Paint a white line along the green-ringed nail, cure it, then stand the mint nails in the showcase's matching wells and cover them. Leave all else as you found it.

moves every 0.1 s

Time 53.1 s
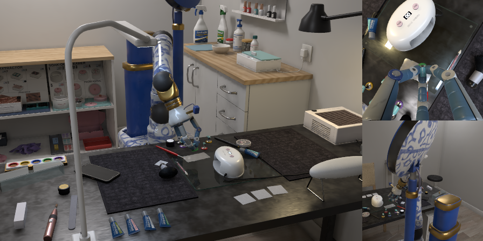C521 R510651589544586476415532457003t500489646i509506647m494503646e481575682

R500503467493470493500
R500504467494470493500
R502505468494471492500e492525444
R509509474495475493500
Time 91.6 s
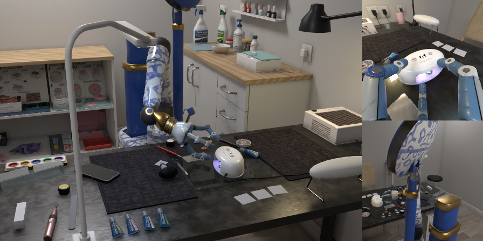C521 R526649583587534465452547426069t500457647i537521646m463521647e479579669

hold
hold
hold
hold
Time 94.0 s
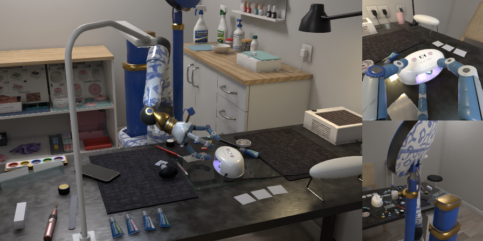C521 R526649583587534465452547426069t500457647i537521646m463521647e479579669

hold
hold
hold
hold
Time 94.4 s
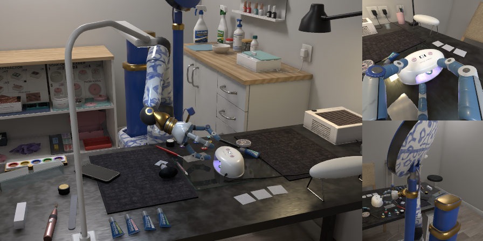C521 R526649583587534465452547426069t500457647i537521646m463521647e479579669

hold
hold
hold
hold
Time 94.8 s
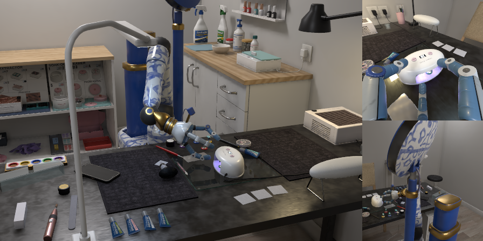C521 R526649583587534465452547426069t500457647i537521646m463521647e479579669

hold
hold
hold
hold
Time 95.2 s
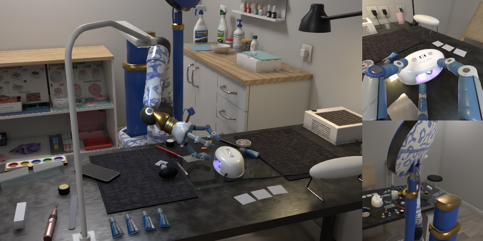C521 R526649583587534465452547426069t500457647i537521646m463521647e479579669

hold
hold
hold
hold
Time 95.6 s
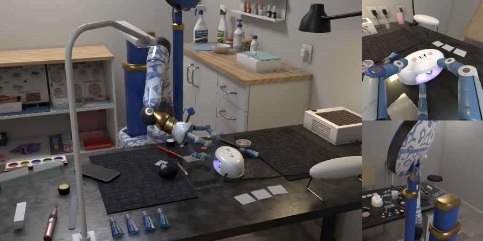C521 R526649583587534465452547426069t500457647i537521646m463521647e479579669

hold
hold
hold
hold
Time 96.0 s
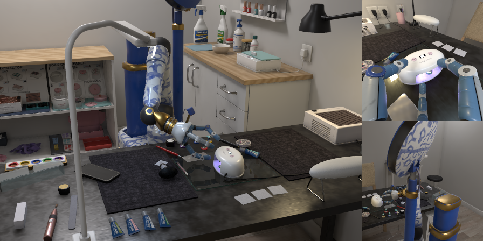C521 R526649583587534465452547426069t500457647i537521646m463521647e479579669

hold
hold
hold
hold
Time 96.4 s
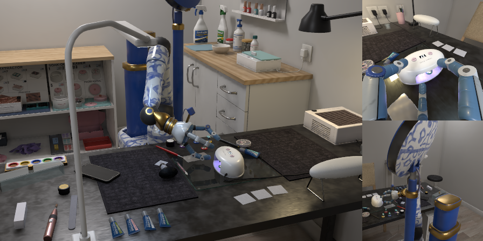C521 R526649583587534465452547426069t500457647i537521646m463521647e479579669

hold
hold
hold
hold
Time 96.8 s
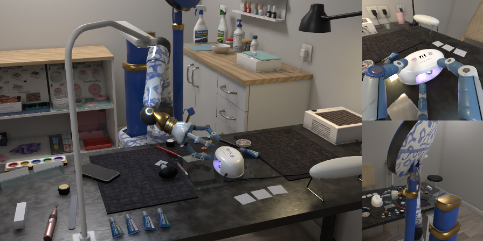C521 R526649583587534465452547426069t500457647i537521646m463521647e479579669

hold
hold
hold
hold
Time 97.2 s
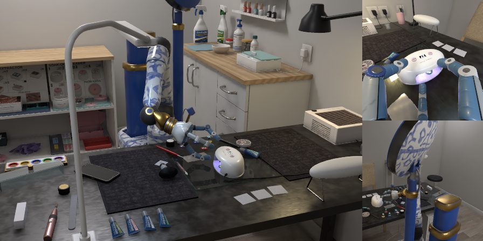C521 R526649583587534465452547426069t500457647i537521646m463521647e479579669

hold
hold
hold
hold
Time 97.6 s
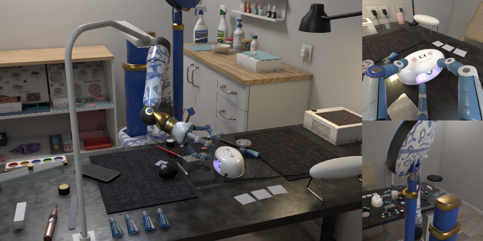C521 R526649583587534465452547426069t500457647i537521646m463521647e479579669

hold
hold
hold
hold
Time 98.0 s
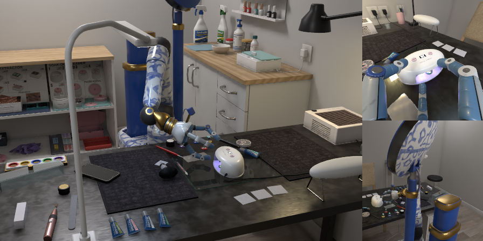C521 R526649583587534465452547426069t500457647i537521646m463521647e479579669

hold
hold
hold
hold
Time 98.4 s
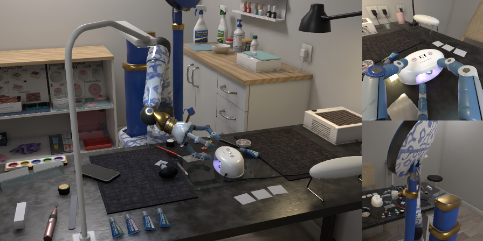C521 R526649583587534465452547426069t500457647i537521646m463521647e479579669

hold
hold
hold
hold
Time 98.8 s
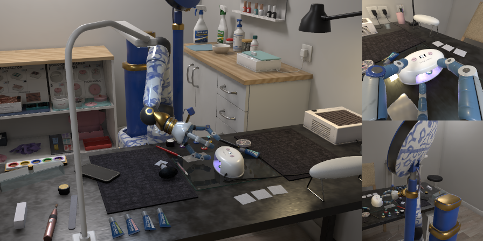C521 R526649583587534465452547426069t500457647i537521646m463521647e479579669

hold
hold
hold
hold
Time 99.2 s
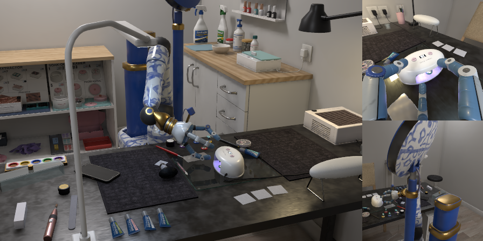C521 R526649583587534465452547426069t500457647i537521646m463521647e479579669

hold
hold
hold
hold
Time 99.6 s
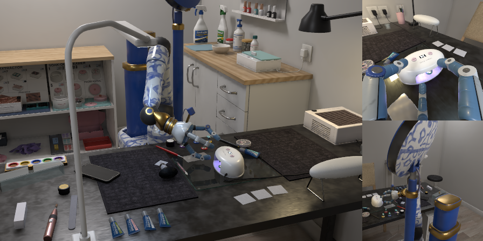C521 R526649583587534465452547426069t500457647i537521646m463521647e479579669

hold
hold
hold
hold
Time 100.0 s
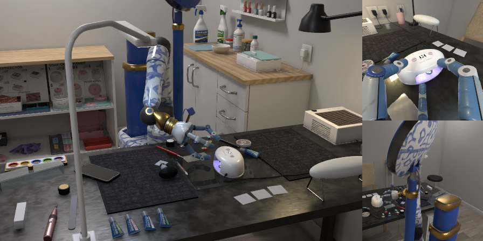C521 R526649583587534465452547426069t500457647i537521646m463521647e479579669

hold
hold
hold
hold
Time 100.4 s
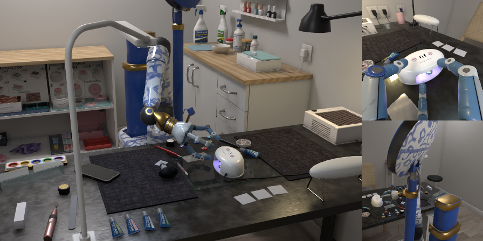C521 R526649583587534465452547426069t500457647i537521646m463521647e479579669

hold
hold
hold
hold
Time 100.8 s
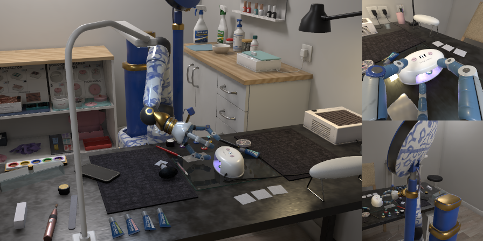C521 R526649583587534465452547426069t500457647i537521646m463521647e479579669

hold
hold
hold
hold
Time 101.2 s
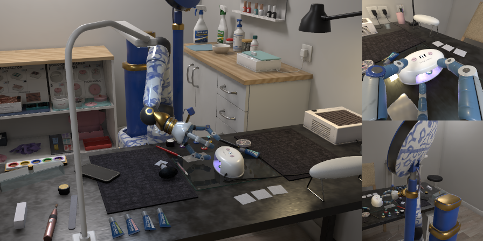C521 R526649583587534465452547426069t500457647i537521646m463521647e479579669

hold
hold
hold
hold
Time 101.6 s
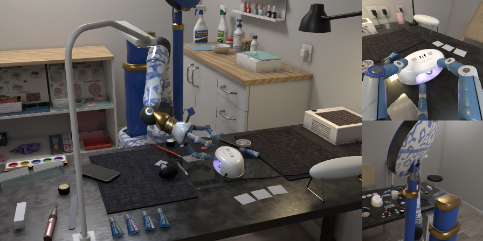C521 R526649583587534465452547426069t500457647i537521646m463521647e479579669

hold
hold
hold
hold
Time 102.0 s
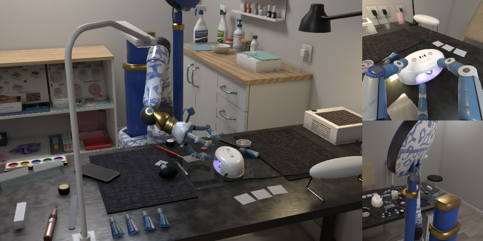C521 R526649583587534465452547426069t500457647i537521646m463521647e479579669

hold
hold
hold
hold
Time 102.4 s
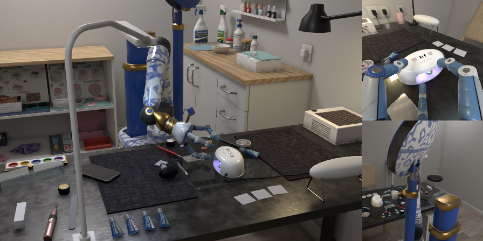C521 R526649583587534465452547426069t500457647i537521646m463521647e479579669

hold
hold
hold
hold
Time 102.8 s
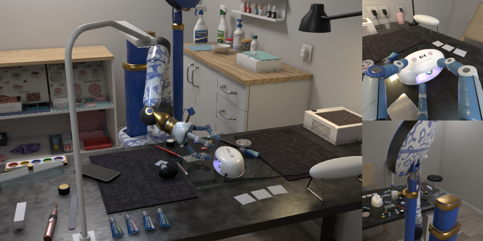C521 R526649583587534465452547426069t500457647i537521646m463521647e479579669

hold
hold
hold
hold
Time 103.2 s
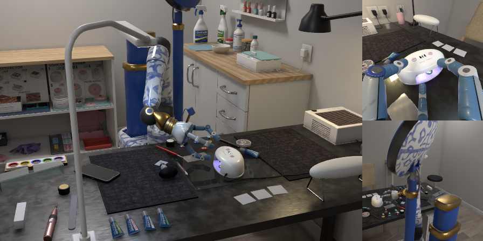C521 R526649583587534465452547426069t500457647i537521646m463521647e479579669

hold
hold
hold
hold
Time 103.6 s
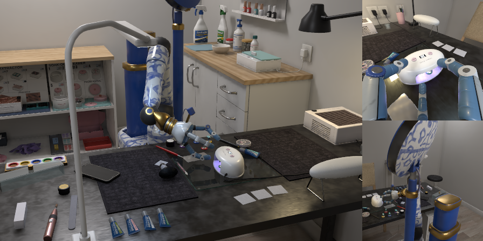C521 R526649583587534465452547426069t500457647i537521646m463521647e479579669

hold
hold
hold
hold
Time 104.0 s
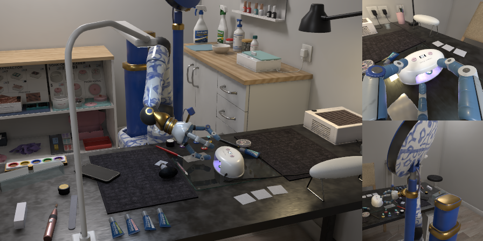C521 R526649583587534465452547426069t500457647i537521646m463521647e479579669

hold
hold
hold
hold
